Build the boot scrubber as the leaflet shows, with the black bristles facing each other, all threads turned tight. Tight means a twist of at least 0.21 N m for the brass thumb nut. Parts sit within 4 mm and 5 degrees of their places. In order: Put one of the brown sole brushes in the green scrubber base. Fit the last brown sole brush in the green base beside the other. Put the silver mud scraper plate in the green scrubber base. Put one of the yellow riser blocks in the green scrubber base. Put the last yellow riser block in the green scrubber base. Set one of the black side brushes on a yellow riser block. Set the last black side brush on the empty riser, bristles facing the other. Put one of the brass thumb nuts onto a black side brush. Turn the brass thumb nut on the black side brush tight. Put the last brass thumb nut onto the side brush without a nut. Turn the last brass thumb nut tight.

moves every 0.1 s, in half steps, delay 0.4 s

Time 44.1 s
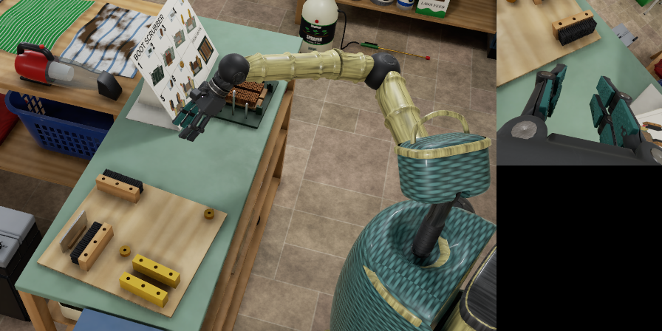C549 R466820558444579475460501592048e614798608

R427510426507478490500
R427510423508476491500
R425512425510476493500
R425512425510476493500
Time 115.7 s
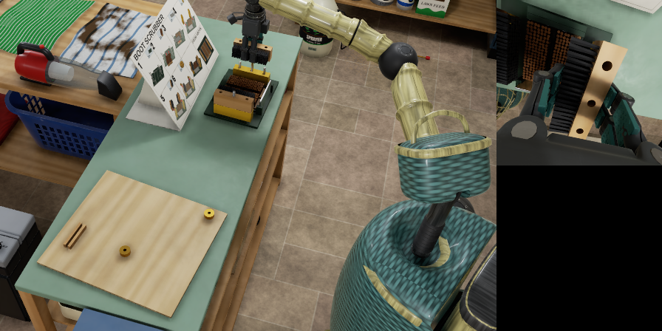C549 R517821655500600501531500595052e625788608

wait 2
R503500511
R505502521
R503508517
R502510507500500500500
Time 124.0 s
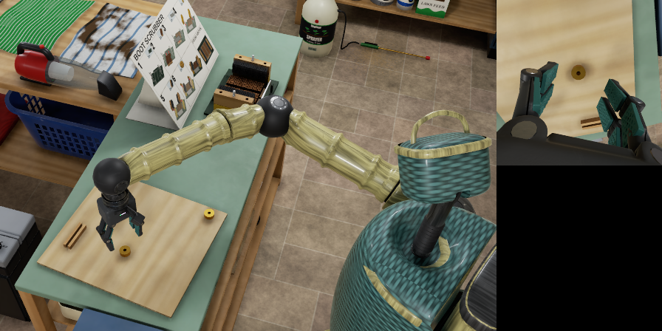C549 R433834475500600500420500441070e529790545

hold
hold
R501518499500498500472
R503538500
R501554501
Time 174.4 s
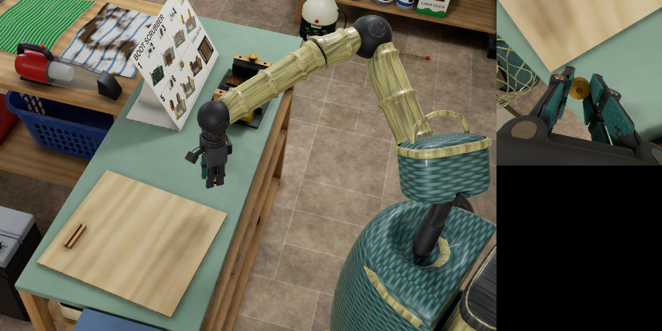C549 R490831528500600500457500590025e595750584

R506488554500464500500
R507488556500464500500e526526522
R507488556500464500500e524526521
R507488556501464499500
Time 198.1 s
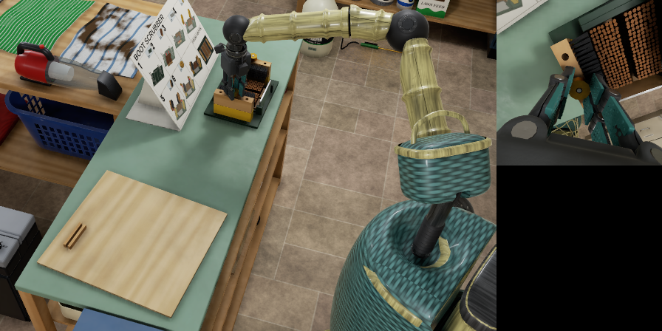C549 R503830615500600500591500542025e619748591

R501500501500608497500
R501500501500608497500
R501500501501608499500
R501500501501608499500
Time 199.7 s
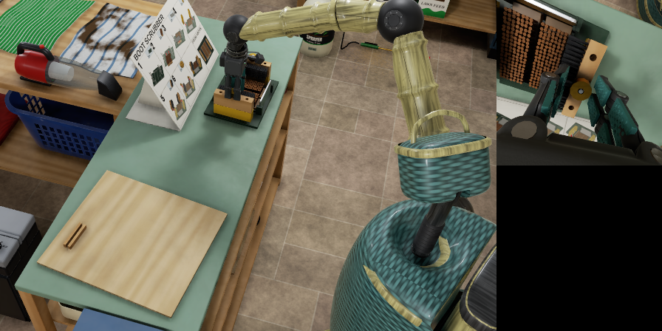C549 R504830616500600500481500402040e605726570

R499500499500392500500
R499500499500392500500
R499500499499392501500
R501500499499392501500
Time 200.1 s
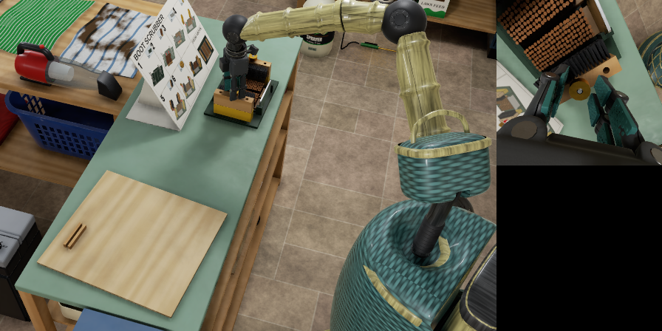C549 R504830616501600499548499412040e611733578

R500500500500392500500
R499500499500392500500
R499498499500392500500
R501500499500392500500
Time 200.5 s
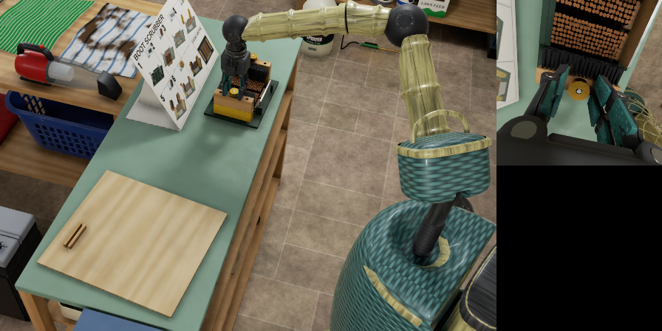C549 R503830615500600499597499475040e616742586

R501500499500392500500
R499502499500390500500
R499500499500392500500
R499500499499394499500
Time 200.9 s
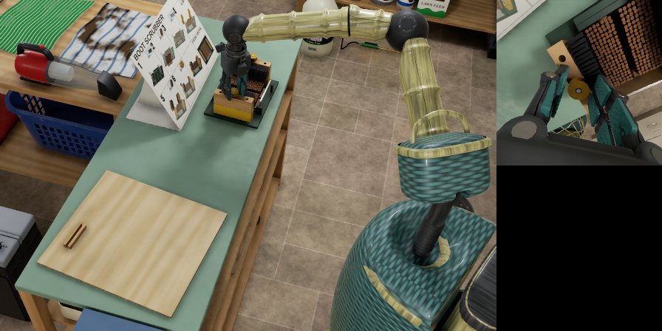C549 R503830616500600500585500553040e619749592

R500498500499394499500
R499500499500394500500
R500500497500396500500
R500500497500398500500
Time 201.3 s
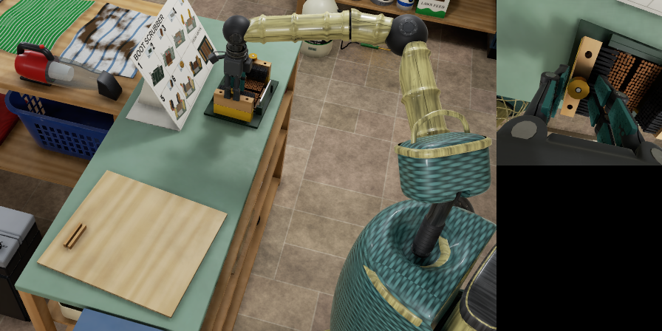C549 R504830616500600500519500598040e621756596

R499498499500396500500
R500500500500398500500
R500500500500398500500
R499500499499396499500
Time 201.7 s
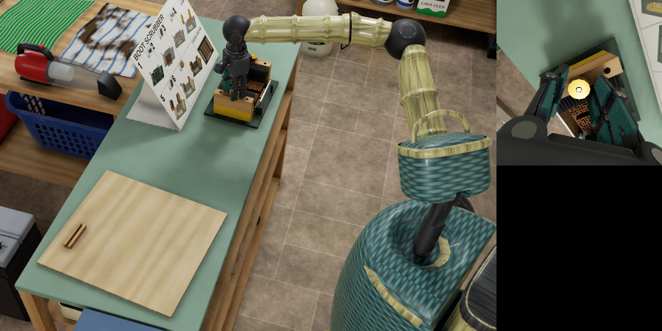C549 R504830616500600500436500577040e622763599

R499500499499396499500
R499500499500396500500
R501500499500396500500
R501498499500398500500
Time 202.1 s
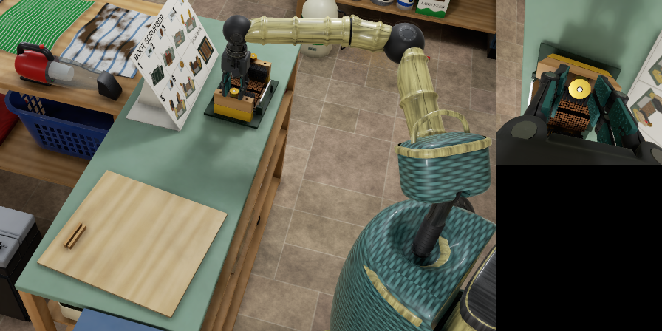C549 R504830616500600500401500510040e622768601

R499498499500400500500
R499500499500410500500
R500500500500426500500
R501498499500458500500
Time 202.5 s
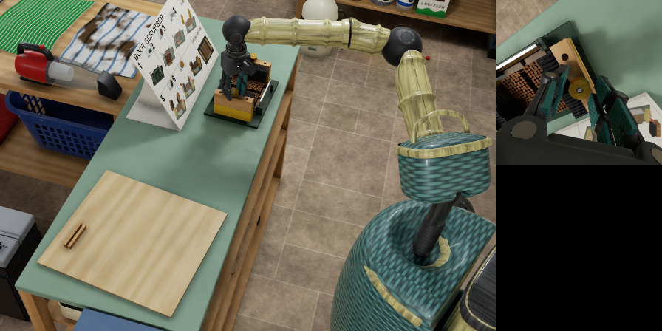C549 R504830616500600499422500437040e623772603

R500500497
hold
hold
R500500500500500500460
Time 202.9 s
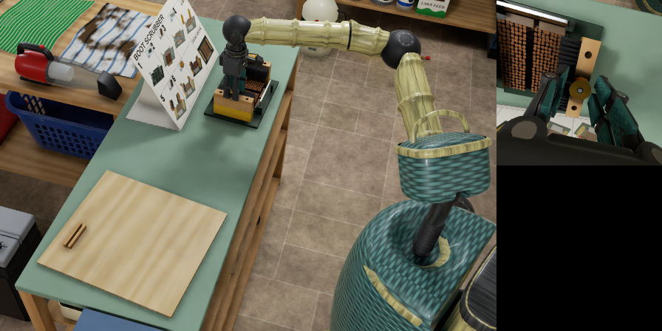C549 R504830616500600499472499404040e623774604

hold
hold
R499498499
hold
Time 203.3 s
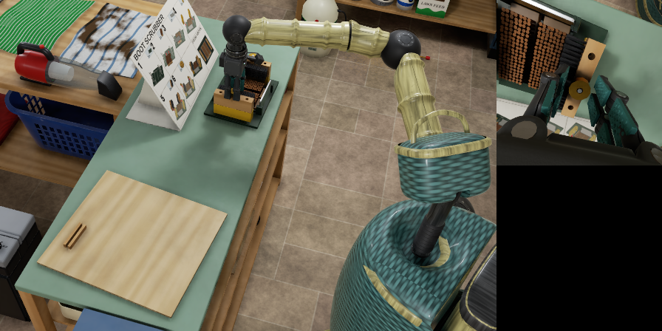C549 R504830616500600499474499403040e623774604

hold
R500498500500508500500
R500498500500536500500
R500498500500566500500
R500498500501588499500
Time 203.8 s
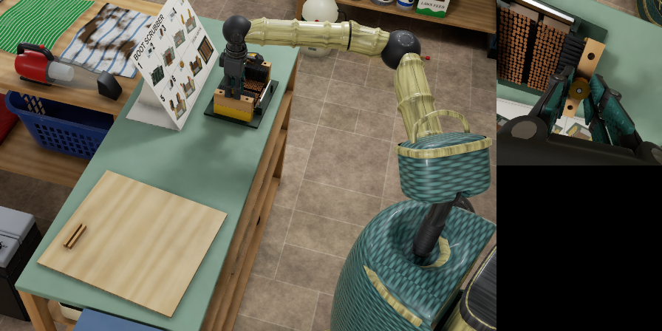C549 R504830615500600499475499403026e623774604

R500498500501598499500
R500498500500602500500
R500498500501604499500
R501498501501604499500
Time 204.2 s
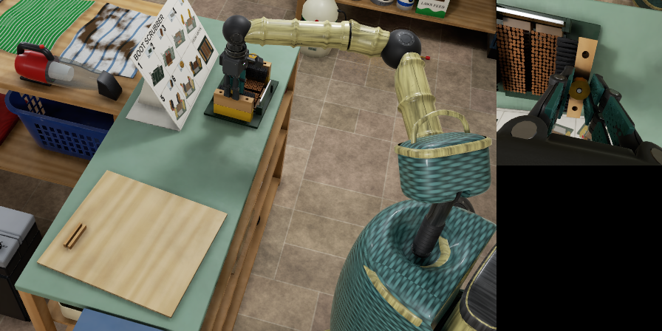C549 R504830615500600499451499413026e623773603

R500498500501604499500
R500498500501604499500
R500498500501604499500
R500498500501602499500
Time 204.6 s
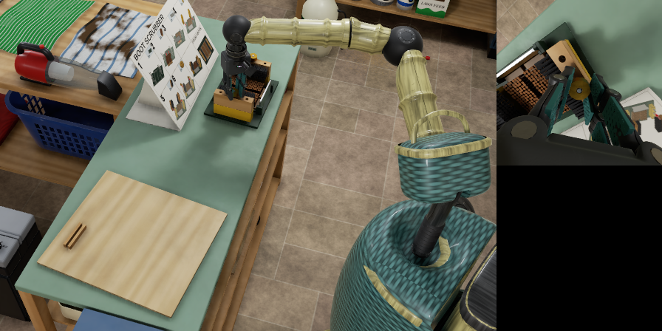C549 R504830615500600499405500470026e623769602

R501498501501604499500
R501498501501604499500
R501498501501604499500
R501498501501604499500
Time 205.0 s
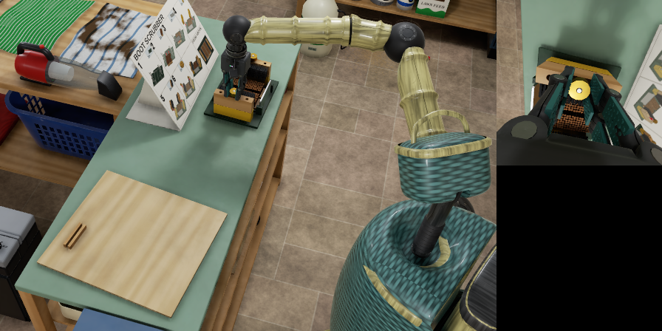C549 R503830615500600499416500554026e622763599

R501498501501608499500
R501498501500608500500
R501498501500610500500
R501498501499608499500
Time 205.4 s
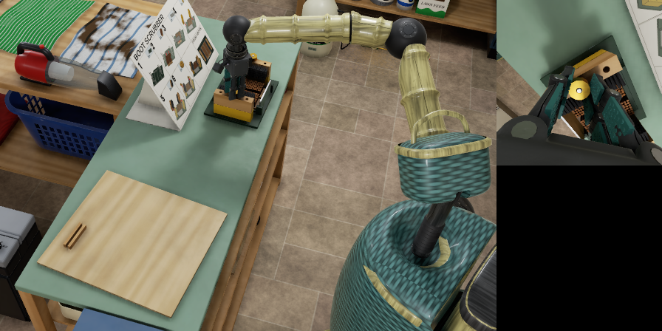C549 R503830615500600499478500598026e621758597

R501498501499608499500
R501498501500608500500
R501498501501610499500
R501498501501610499500
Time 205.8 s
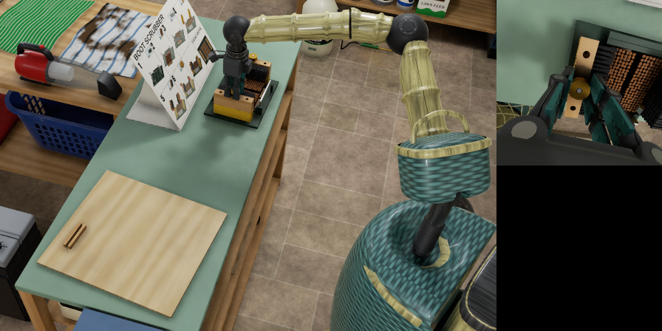C549 R503830615500600500556501583026e620752593

R501498501501608499500
R501498501501608499500
R501498501501608499500
R501498501501610499500
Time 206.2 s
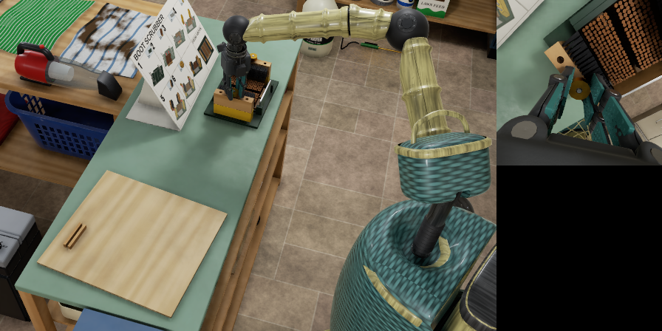C549 R503830615500600499597500526026e618746590

R501500501501608499500
R501500501501610499500
R501500501500610497500
R501500501500602497500
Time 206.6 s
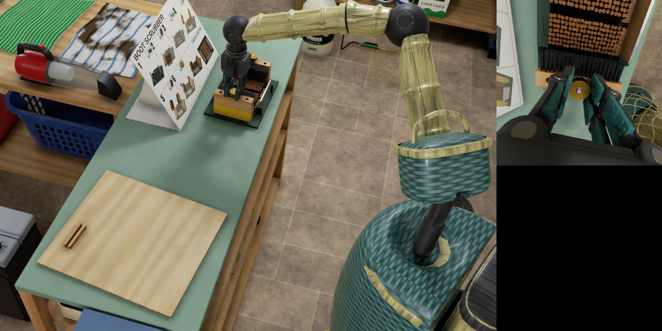C549 R503830615500600499585500448026e615739584

R501498501500588497500
R501498501501562499514e473474462
R503498503501530499500
R501498501
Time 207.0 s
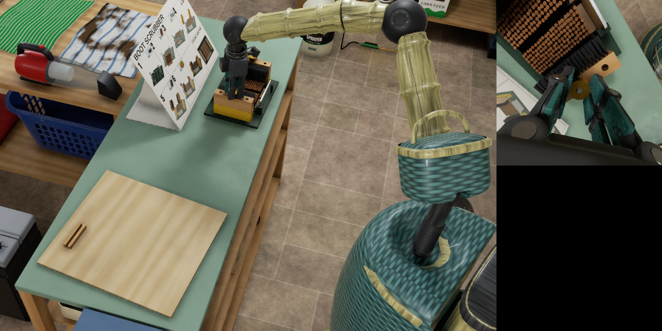C549 R503830615500600499511499401026e608729574

hold
R499502499500484500500
R500500497500456500500
R501500499499432499500
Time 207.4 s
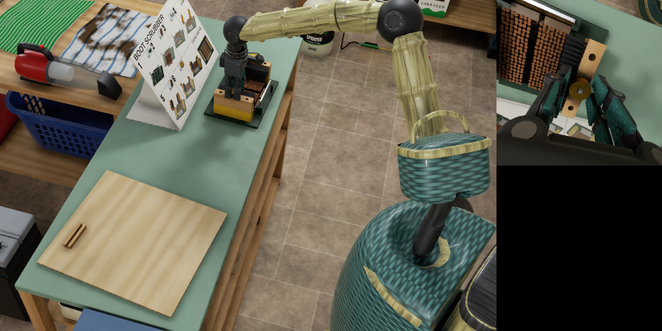C549 R504830616500600500474500403040e605726569

R500500500499414499500
R497500500500404500500
R499500499500402500500
R500500497500404500500
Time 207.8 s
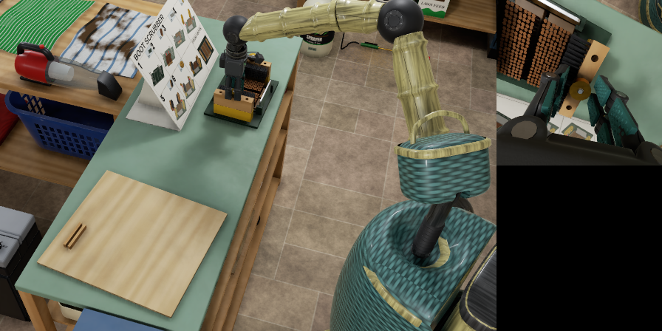C549 R504830615500600500495500400040e607728573

R500500500499404501500
R500500500499402501500
R500500500500402500500
R500500497500402500500
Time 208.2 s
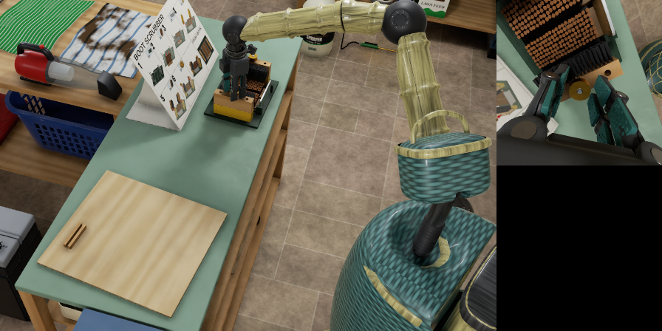C549 R504830616501600500562499422040e612736581

R499498499500404500500
R499500499500410500500
R499500499500420500500
R500500497500444500500
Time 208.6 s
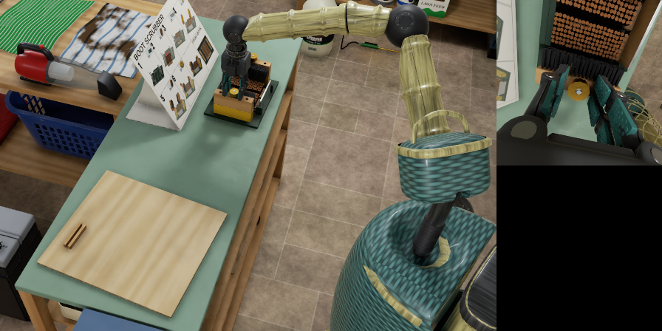C549 R504830616500600499597499475040e616742586

R501500499500474500500
hold
hold
R499498499
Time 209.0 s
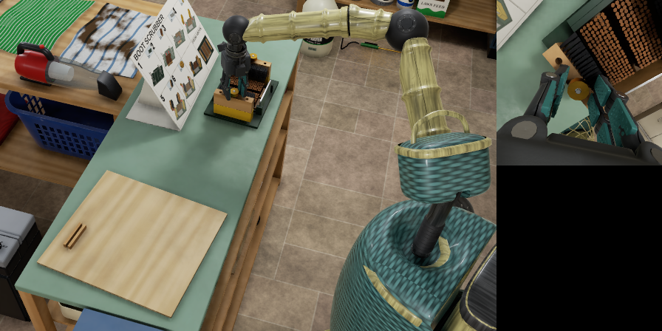C549 R503830616500600500592500540040e618748591

R499498499500502500460
hold
R500500500500500500500
hold
R501500501500514500500
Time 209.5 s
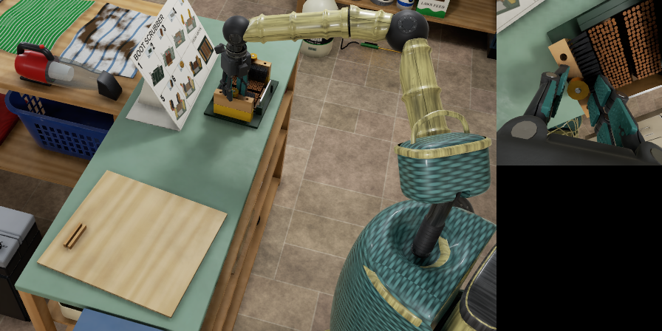C549 R504830616500600500586500550040e619749592

R501500501500538500500
R501500501500562500500
R501500501500580500500
R501500501500588500500
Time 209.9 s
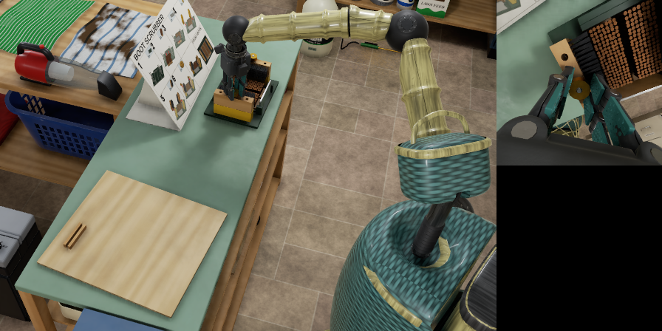C549 R503830615500600500587500550026e619749591

R501500501501592499500e484464471
R501500501501592499500
R501500501501592499500
R501500501501586499500
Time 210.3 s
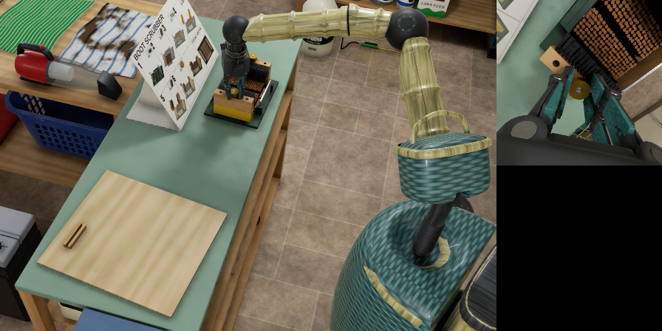C549 R503830615500600499600500503026e617744588

R501500501501576499500
R501500501501554499500
R501500501501530499500
hold
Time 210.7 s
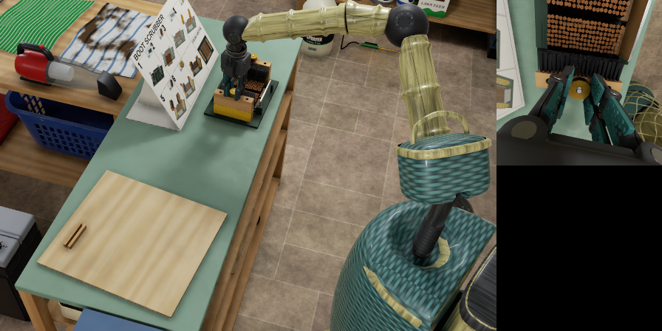C549 R503830615500600499580500440026e614737582

hold
R501500501501506499518
hold
hold
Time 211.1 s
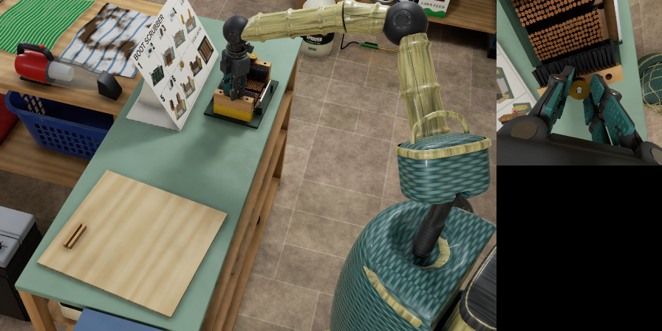C549 R503830615500600499560499420026e612735580

R500498500500504500500
R499496499
R499482499
R500464497
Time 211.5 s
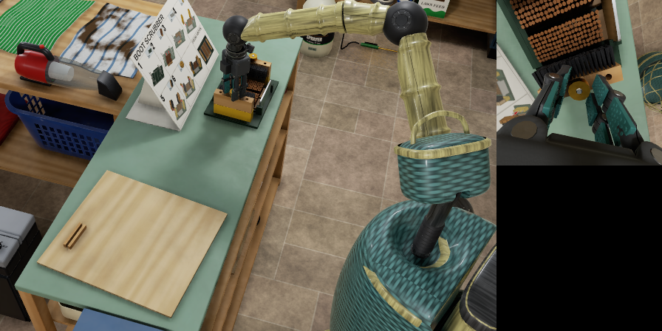C549 R504830616500600500559499419045e612735579

R507446493504500504500
R514438486510500510536
R524446476517500517500
R531460468523500522500
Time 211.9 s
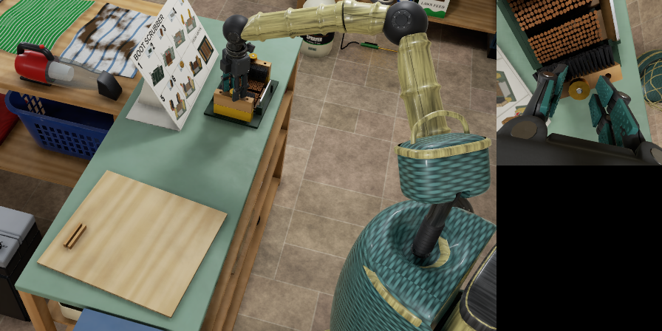C549 R503828616500600499558499418044e613734579

R533468466526500525500
R536470465524500526500
R535472464523500525500
R535472464524500524500
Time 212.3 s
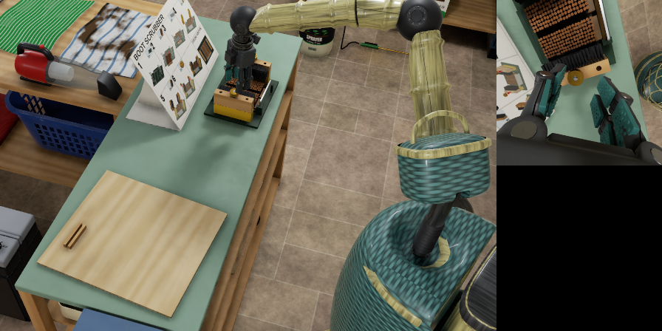C549 R507817612491599509557513419070e626724573

R532474467523500522500
R528478471520500519500
R519484480514500514500
R513490487509500508500
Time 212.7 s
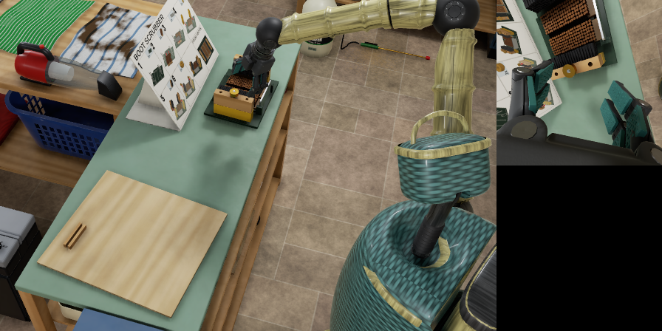C549 R515810605472592527552538423080e642714562

R506496494504500504500
hold
R499500499
hold
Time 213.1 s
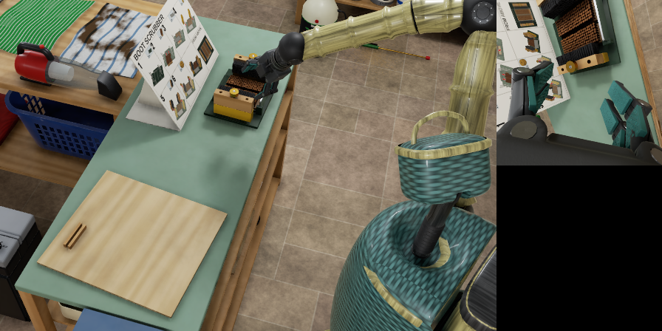C549 R520806600461584538546554429080e649707554

hold
hold
hold
hold
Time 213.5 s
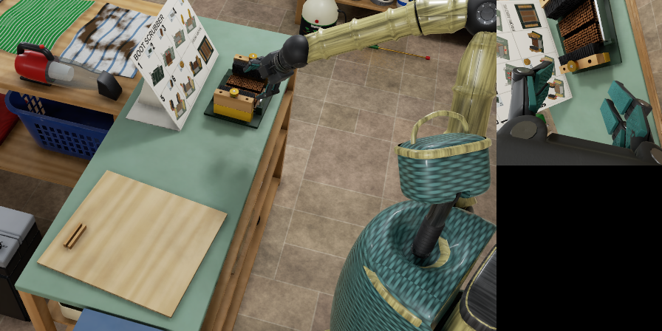C549 R521806599459582540545556430080e650706551

hold
hold
hold
hold
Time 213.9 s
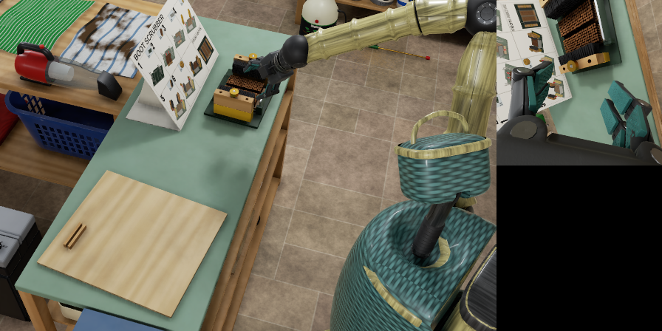C549 R521806599460582540545556430080e650706552

hold
hold
hold
